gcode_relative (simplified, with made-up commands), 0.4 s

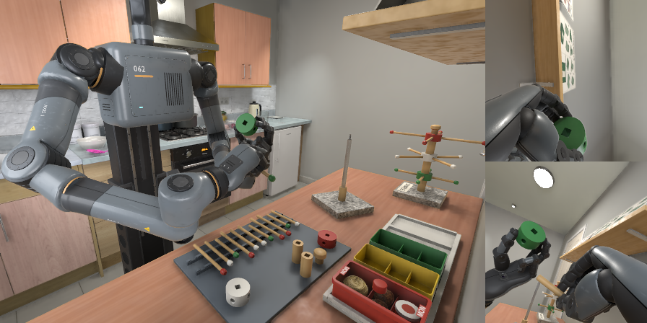R 534 -12 286, -9 87 -48, 28 48 83, 2, tips 16 38 123, 24 57 125, 6 56 124, -13 42 57. L 448 61 367, 0 -65 76, -85 -41 -34, 46, tips 17 -14 123, 26 -77 125, 6 -77 124, -14 -43 56. Base. Camera 872 -457 474, -62 72 -30, 76 65 0

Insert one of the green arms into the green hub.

T1 G91 G1 X11.3 Y38.6 Z45.3 A15.1 B3.1 C-0.5 S0.0
T2 G91 G1 X0.0 Y0.0 Z0.0 A0.0 B0.0 C0.0 S31.1
